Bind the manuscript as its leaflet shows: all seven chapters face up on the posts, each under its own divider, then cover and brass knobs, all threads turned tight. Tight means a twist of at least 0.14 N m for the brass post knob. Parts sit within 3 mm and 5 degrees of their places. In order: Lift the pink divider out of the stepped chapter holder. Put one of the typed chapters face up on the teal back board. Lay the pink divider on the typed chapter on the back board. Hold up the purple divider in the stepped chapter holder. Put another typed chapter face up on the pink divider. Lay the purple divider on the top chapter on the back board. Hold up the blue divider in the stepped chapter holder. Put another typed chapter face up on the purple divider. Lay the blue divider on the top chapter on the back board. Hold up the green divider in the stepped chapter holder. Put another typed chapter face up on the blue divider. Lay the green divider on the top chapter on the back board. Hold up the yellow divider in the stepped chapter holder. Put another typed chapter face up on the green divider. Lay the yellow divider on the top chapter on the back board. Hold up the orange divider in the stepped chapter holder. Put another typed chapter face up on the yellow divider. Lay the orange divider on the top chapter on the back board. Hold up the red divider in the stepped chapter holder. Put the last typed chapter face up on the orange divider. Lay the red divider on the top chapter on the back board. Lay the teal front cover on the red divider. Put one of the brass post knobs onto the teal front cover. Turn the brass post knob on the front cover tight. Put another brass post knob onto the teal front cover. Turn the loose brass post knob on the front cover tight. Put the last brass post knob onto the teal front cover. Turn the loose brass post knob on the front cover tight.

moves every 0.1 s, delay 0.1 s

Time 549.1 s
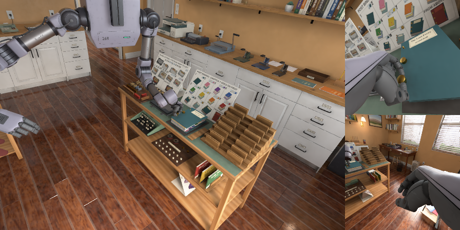C535 R369638410533585541590485459014t515532625i522562625m505561626r489540566l473537560e314588475 L527699544499600500453500412008t515470608i522440609m505455563r488457556l472460551e461638581

L525498488i500504498m500501501r500500501l500500501
L523501488
L515505492m500501502l500501501
L506508496r500500501
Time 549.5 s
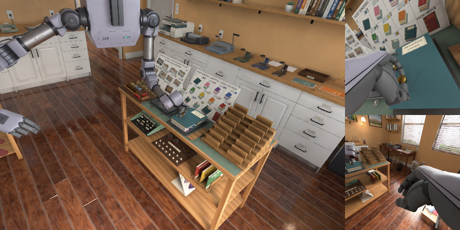C535 R370638409533585541590485459014t515532625i522562625m505561626r489540566l473537560e314588475 L536698539499600500453500412009t516472609i522440609m505456563r488457557l472460552e470639577

L501509499
L500509500t500496498l500500501
L500508500
L500507500t500497499i500503499
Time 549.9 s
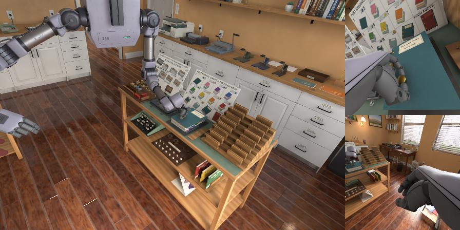C535 R369638409533585541590485459014t515532625i522562625m505561626r489540566l473537560e314588475 L537702538499600500453500412009t516472609i522440609m505456565r488457557l472460552e471639575

Lt501499500i500501500l500500499
L500502500t501501501i500499500l500500499
hold
Lt501502501i500499500
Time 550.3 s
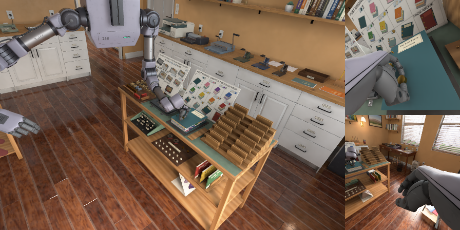C535 R369638410533585541590485460014t515532625i522562625m505561626r489540566l473537560e314588475 L537703538500600500453500412009t515472608i522440609m505456565r488457557l472460552e472639575

Li500499500
Lt501505501i501496500
Lt500509502i501490500m500500503r500501502l500501502
Lt500510501i501488501m500500506r500501505l500501504
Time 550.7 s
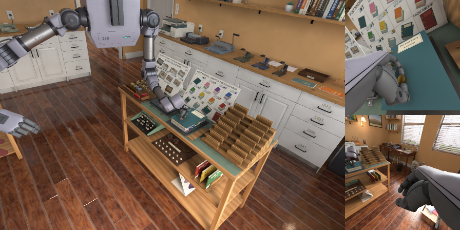C535 R370638410533585541590485459014t515532625i522562625m505561626r489540566l473537560e314588475 L537703538500600500453500412012t516474608i522437609m505456565r488458558l472460552e472639575

Li501490501m500500506r500501505l500502505
Lt500506501m500500505r500501505l500501505
Lt499500501i500498501m500500504r500501504l500501504
Lt500496500i500504500m500500502r500501502l500500501
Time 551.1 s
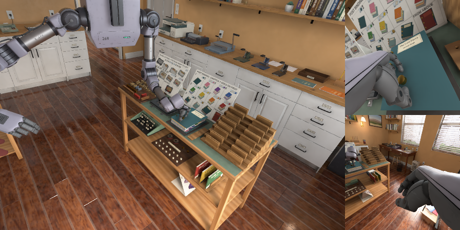C535 R370638409533585541590485459014t515532625i522562625m505561626r489540566l473537560e314588475 L537703538500600500453500412025t516481608i523427609m505456572r489459564l473462558e472639575

Lt500492499i499507499m500500497r500500498l500500498
Lt500491498i499509497m500500497
Lt500492499i499507498m500500497r500500497l500500497
Lm500500497r500500497
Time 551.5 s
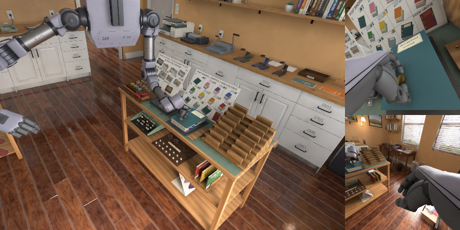C535 R369638409533585541590485459014t515532625i522562625m505561626r489540566l473537560e314588475 L537703538500600500453500412013t516473607i523435607m505456571r489459563l473463557e472639575

Lt500505501i501494503m500500504r500500504l500500503
Lt500508502i501492503
L500500501t499509502r500500504
L500495500t499507502i500495502
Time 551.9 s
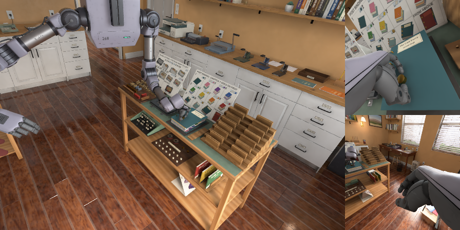C535 R370638409533585541590485460014t515532625i522562625m505561626r489540566l473537560e314588475 L537703538500600500453500412017t516476608i523432608m505456574r489460566l473463559e472639575

L499489500t499502501i500499501
L498481499t500497499i500503499
L498477500t501492498i500507498m500500497r500500497l500500498
L498478501t500497500i500501500m500501500r500501500l500500501
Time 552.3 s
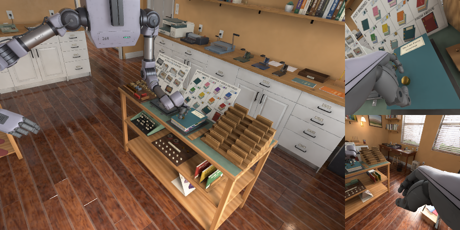C535 R369638409533585541590485459014t515532625i522562625m505561626r489540566l473537560e314588475 L536697538500600500453500412019t515478608i523431609m505456574r489460566l473462559e471639576

L497483501t500498500i500501500l500500501
L498491501t500502501i500497501m500500502r500500502
L499497500t500501500
hold
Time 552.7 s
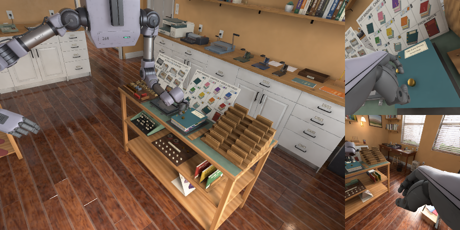C535 R369638409533585541590485459014t515532625i522562625m505561626r489540566l473537560e314588475 L535692538499600500453500412016t516476608i523432609m505457574r489460566l473462560e469639577

hold
L503508500500500499500
L505516500
L504521500
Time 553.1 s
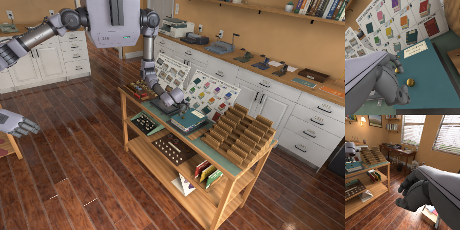C535 R369638409533585541590485459014t515532625i522562625m505561626r489540566l473537560e314588475 L536694538500600500453500412017t515476608i523431609m505456575r489460566l473462560e470639576

L502522500
L501518500
L500511500
hold
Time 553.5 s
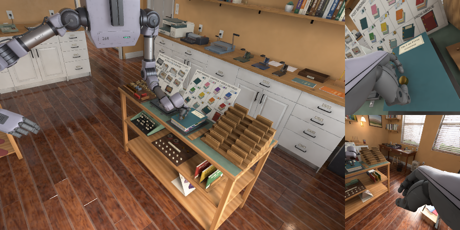C535 R369638410533585541590485459014t515532625i522562625m505561626r489540566l473537560e314588475 L537702538500600500453500412017t515476608i523431609m505456575r489460566l473462560e471639576

hold
L500500500
Lt500497500i500503500
Lt500495500i500505500
hold
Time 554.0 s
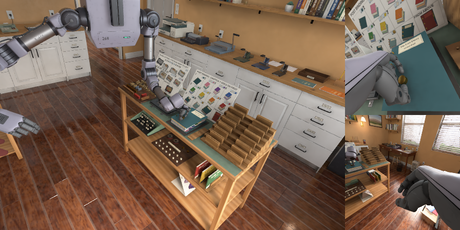C535 R369638409533585541590485459014t515532625i522562625m505561626r489540566l473537560e314588475 L537702538500600500453500412015t516475608i523433610m505456575r489460566l473462560e471639576

Li500505500
Li500505500
Lt500499500i500505500
Lt500501499i500501499
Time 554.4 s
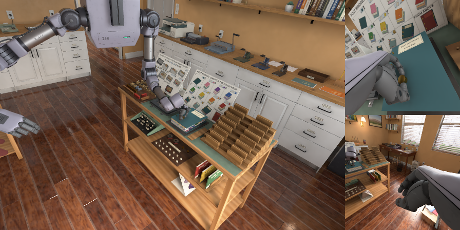C535 R369638409533585541590485459014t515532625i522562625m505561626r489540566l473537560e314588475 L537702538500600500453500412009t515472608i522438610m505456575r489460566l473462560e471639576

Lt501498499i500502498m500500498r500500498l500500498
Lt501494498i500505497m500500497r500500497
Lm500500497r500500497l500500497
Lt500492498i499507498m500500497r500500497
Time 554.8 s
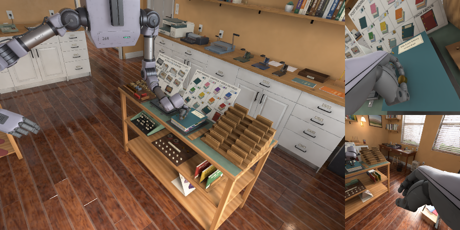C535 R369638409533585541590485459014t515532625i522562625m505561626r489540566l473537560e314588475 L537702538500600500453500412008t516471608i522439609m505456572r489460564l473462558e471639576

Lm500500497r500500497l500500498
Lt501492497i499508497m500500497r500500497l500500498
Lt502492497m500500497r500500497l500500498
Lt502491497i499508496m500500497r500499497l500500498
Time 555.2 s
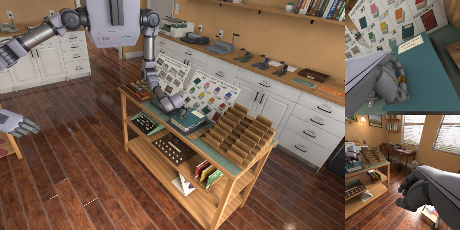C535 R369638409533585541590485459014t515532625i522562625m505561626r489540566l473537560e314588475 L537702538500600500453500412007t514470608i522440610m505456569r489460560l473462555e471639576

L500497500i499509496m500500497r500499497l500499498
L500491500m500500497l500499498
L496485501
L491482503m500499498r500499499l500499498
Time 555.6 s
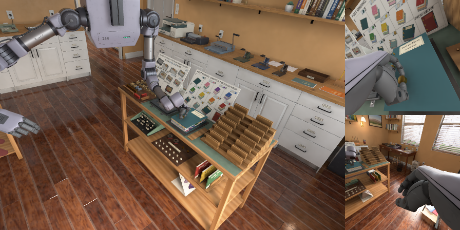C535 R369638409533585541590485459014t515532625i522562625m505561626r489540566l473537560e314588475 L537700538500600500453500412007t514470608i522440610m505456565r488459557l473462553e471639576

L481487509
L472496515
L470503516
L478504512
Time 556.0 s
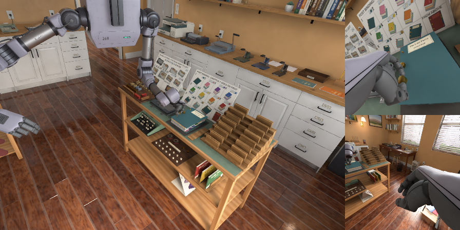C535 R369638410533585541590485460014t515532625i522562625m505561626r489540566l473537560e314588475 L528696543500600500453500412007t514470608i522440610m505455563r488458556l472461551e464639580

L488502506
L496500502
hold
hold
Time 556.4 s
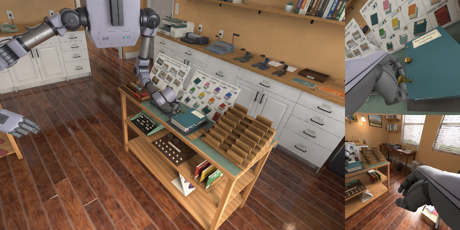C535 R369638409533585541590485459014t515532625i522562625m505561626r489540566l473537560e314588475 L523697545500600500453500412007t514470608i522440610m505455563r488458556l472461551e457638583

hold
L503502498500500501500
L506504496
L508505496
L507506496
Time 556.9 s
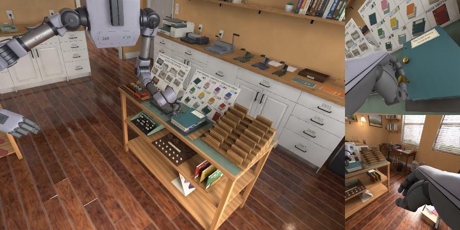C535 R370638409533585541590485459014t515532625i522562625m505561626r489540566l473537560e314588475 L525698544500600500453500412007t514470608i522440610m505455563r488458556l472461551e459638582

L504507498
L501507499
L499506500
L499505500
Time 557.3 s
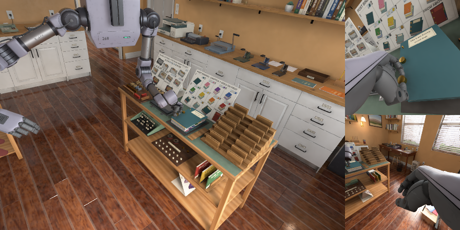C535 R370638409533585541590485459014t515532625i522562625m505561626r489540566l473537560e314588475 L527700543500600500453500412007t514470608i522440610m505455563r488458556l472461551e461638581

L499505500
Lt503492497i499509495m500500499r500499499l500499500
hold
hold
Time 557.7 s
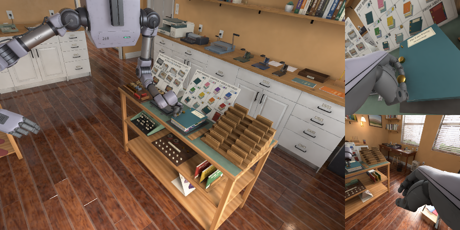C535 R370638409533585541590485459014t515532625i522562625m505561626r489540566l473537560e314588475 L527701543500600500453500412007t515470608i522440610m505455563r488457556l472460551e462638581

L499496501
L500490500
L509490496t501493498i499507496
L519494491t501496499i499505497
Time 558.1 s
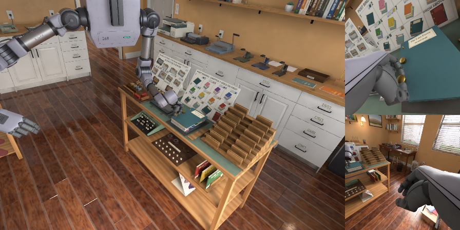C535 R369638410533585541590485459014t515532625i522562625m505561626r489540566l473537560e314588475 L527699543499600500453500412008t516470608i522440610m505455562r488457555l472460551e461638581

L525498488m500500501r500500501
L523501488m500500502r500501502l500500501
L514505492
L506508497t501496499l500501501
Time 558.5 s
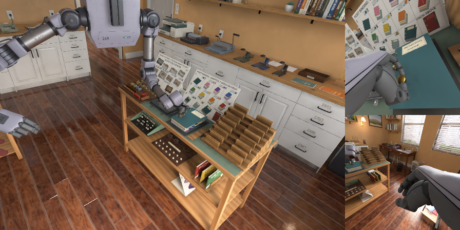C535 R370638409533585541590485459014t515532625i522562625m505561626r489540566l473537560e314588475 L536698538499600500453500412008t516471608i522440610m505455564r488458557l472460551e470639577

L501509500
L500509500
L500508500
L500507500t501497499i500503498m500500501
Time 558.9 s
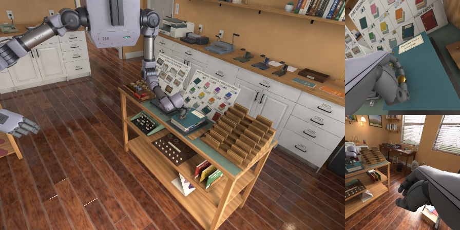C535 R369638409533585541590485459014t515532625i522562625m505561626r489540566l473537560e314588475 L537702538499600500453500412008t516471608i522440610m505455564r488458557l472461552e471639575

L500504500t500499500i500501500m500500501
Lt500501500i500500501m500500499
Li500499501m500500499
Lt500501500i500498500
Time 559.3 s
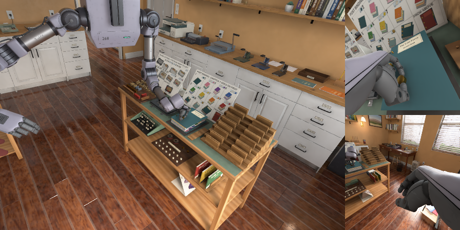C535 R369638410533585541590485460014t515532625i522562625m505561626r489540566l473537560e314588475 L537703538500600500453500412009t515472608i522440609m505455564r488458557l472461552e472639575

Lt500501500
Lt500504501i500496501
Lt500508502i501490501m500501503r500501502l500501502
Lt501509501i501488501m500500506r500501505l500501504
Lt501508501i501489501m500501507r500501506l500501505
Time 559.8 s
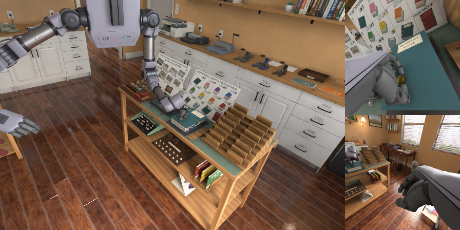C535 R370638409533585541590485459014t515532625i522562625m505561626r489540566l473537560e314588475 L537703538500600500453500412016t515476608i523434609m505456566r488459559l473461553e472639575

Li501492501m500500506r500501505l500501504
Lt500501501i500497501m500500505r500501504l500501504
Lt500498500i500501500l500500502
Lt500494499i500505499m500500499r500500499l500500499
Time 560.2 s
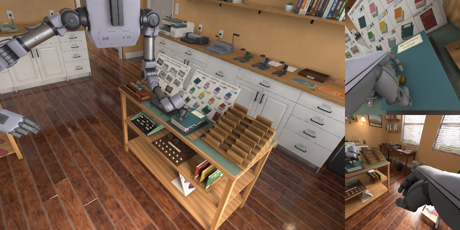C535 R370638409533585541590485459014t515532625i522562625m505561626r489540566l473537560e314588475 L537703538500600500453500412024t516481608i523427609m505456574r489460565l473463559e472639575

Lt500491498i499509498m500500497r500500497l500500497
Lt500492499m500500497
Lt500494499i500505499m500500497r500500497l500500498
Lt499504501i500495502m500500503r500500503l500500503
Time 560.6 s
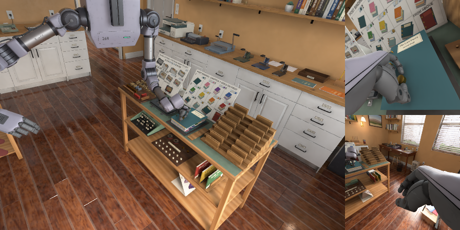C535 R369638409533585541590485459014t515532625i522562625m505561626r489540566l473537560e314588475 L537703538500600500453500412012t516473607i523435607m505456571r489460563l473463557e472639575

Lt499507502
Lt499508502
Lt499506502i500497502m500500501
L499498500t500504502i500497502
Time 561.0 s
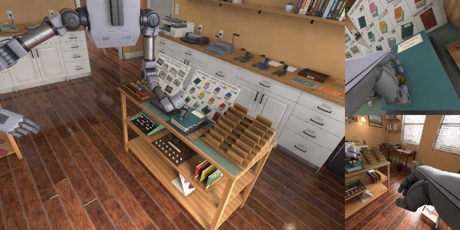C535 R370638409533585541590485460014t515532625i522562625m505561626r489540566l473537560e314588475 L537703538500600500453500412019t515477608i523431609m505456574r489460566l473463560e472639575

L499493499
L499485499t500499500i500500501
L499478500t501496498i500505498m500500499r500500499l500500499
L497477501t500498499i500502499m500501500r500500501l500500499
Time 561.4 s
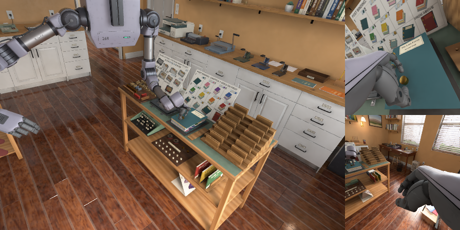C535 R369638409533585541590485459014t515532625i522562625m505561626r489540566l473537560e314588475 L536700538500600500453500412023t515480609i523429610m505456574r489460566l473463560e471639575

L497480501t500498499i500502499m500501500r500500501
L498487501t500496499i500504499m500500498r500500498l500500499
L499494501t500499500i500499500m500499500r500500499l500500501
Li500498501
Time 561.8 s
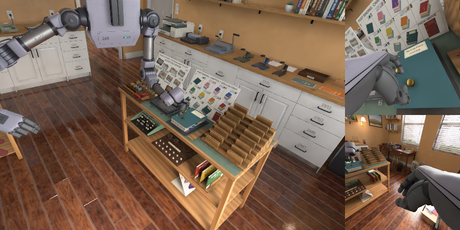C535 R369638409533585541590485459014t515532625i522562625m505561626r489540566l473537560e314588475 L535692538500600500453500412015t516475607i523434609m505457573r489460565l473463558e469639577

Lm500500501r500500501
Lr500500501
L501504500
L503511500
L504519501500499499500
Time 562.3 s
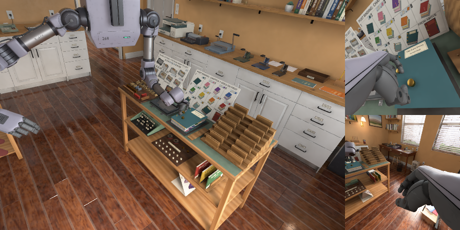C535 R369638409533585541590485459014t515532625i522562625m505561626r489540566l473537560e314588475 L535692538499600500453500412017t515476608i523431610m505456574r489460566l473463560e469639577

L503523500
L501521500500500500500
L500513500
L500507500
